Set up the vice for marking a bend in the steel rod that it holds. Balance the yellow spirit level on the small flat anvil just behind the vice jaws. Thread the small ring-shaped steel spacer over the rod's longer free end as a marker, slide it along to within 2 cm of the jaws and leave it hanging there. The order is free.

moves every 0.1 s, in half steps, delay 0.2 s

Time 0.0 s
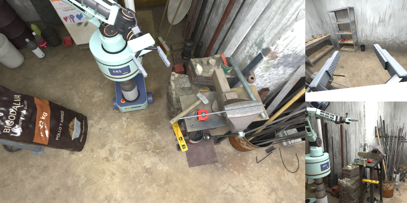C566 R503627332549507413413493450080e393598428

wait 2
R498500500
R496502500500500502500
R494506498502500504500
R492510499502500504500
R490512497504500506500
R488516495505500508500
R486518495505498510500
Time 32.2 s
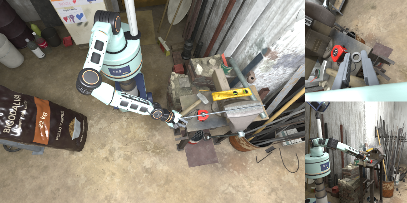C566 R547761323581556480446555436020e415686355

R457450489548544475500
R457450489549544477500
R457450491549542477500
R457450491549544477500
R459450491549544477500
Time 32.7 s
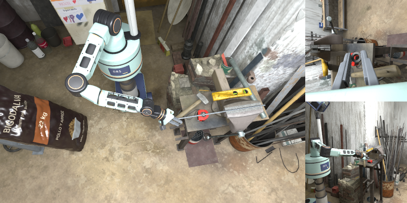C566 R538750320582549471445581482020e397703362

R463450492547544477500e468542524
R467450492547544477500e475508514
R471450492547544477500e478490507
R478454496547542477500e490490503
R486456495543538479500e494492500
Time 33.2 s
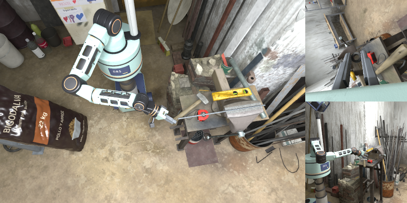C566 R529739318579547461463588531020e389711367

R494464498535532482500e502486496
R502470498527524486500
R514482503517516491500
R526490504510510495500
R524496504
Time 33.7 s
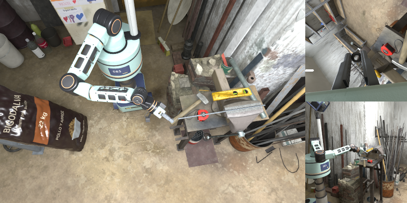C566 R527730317575548455487578561020e390709366

hold
hold
hold
hold
hold
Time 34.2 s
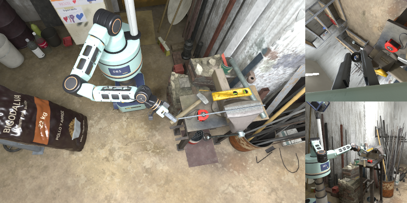C566 R530730318575548454490577564020e393710365

R502498502
R504498502
R506498504
R506498504
R508498503
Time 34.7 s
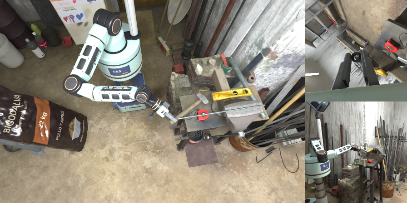C566 R531730318575548454490577564020e393710365

R510498501
R510498501
R510498501
R510498503
R510500503
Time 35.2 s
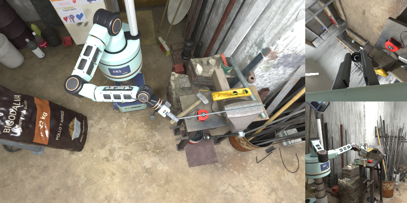C566 R533729318575548454490577564020e395710364

R510500503
R510498501
R506498502
hold
hold
